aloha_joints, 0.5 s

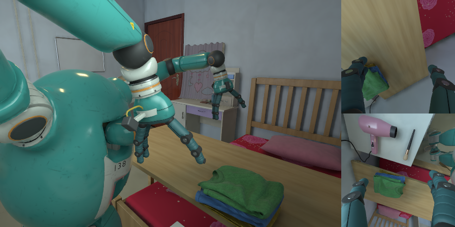R joints 151 78 -111 143 109 -59 -78, 317 -130 1080, 25 15 -96, -94 27 -21, 126, tips 0 -75 145, 12 74 147, -12 74 146. L joints 100 95 -71 111 96 -82 -109, 478 363 1083, 31 4 -95, 82 50 29, 126, tips 0 75 145, 12 -74 147, -12 -75 146. Torso joints 464. Base. Camera 408 -506 1273, -22 95 -24, 97 23 1
[1.748, 1.659, -1.243, 1.941, 1.668, -1.438, -1.909, 1.00, 0.000, 0.075, 0.145, 0.012, -0.074, 0.147, -0.012, -0.075, 0.146, 2.639, 1.358, -1.935, 2.496, 1.908, -1.033, -1.370, 1.00, 0.000, -0.075, 0.145, 0.012, 0.074, 0.147, -0.012, 0.074, 0.146, 0.464, 0.000, 0.000, 0.000]

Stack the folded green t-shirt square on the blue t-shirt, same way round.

[1.745, 1.743, -1.232, 1.992, 1.694, -1.445, -1.905, 1.00, 0.000, 0.075, 0.145, 0.012, -0.073, 0.146, -0.012, -0.074, 0.146, 2.856, 1.334, -2.149, 2.514, 1.991, -0.935, -1.440, 1.00, 0.000, -0.075, 0.145, 0.012, 0.074, 0.146, -0.012, 0.074, 0.146, 0.464, 0.000, 0.000, 0.000]
